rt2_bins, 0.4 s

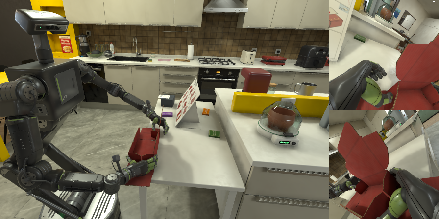R 477 -97 779, -8 97 -21, 100 9 3, 96, tips 15 -26 115, 21 122 113, 4 122 116, -12 121 112, -25 117 93. L 547 144 789, 2 -91 -42, -100 -3 1, 47, tips 15 -17 124, 21 -79 126, 4 -80 125, -12 -80 122, -28 -82 109. Base. Camera 630 -802 1394, -5 90 -43, 100 7 2

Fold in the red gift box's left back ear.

0 128 128 128 128 128 128 0 128 128 128 128 128 128 128 128 128 128 128 128 128 128 128 115 91 128 126 128 128 152 128 124 128 128 133 128 128 132 128 128 133 128 128 133 128 128 128 128
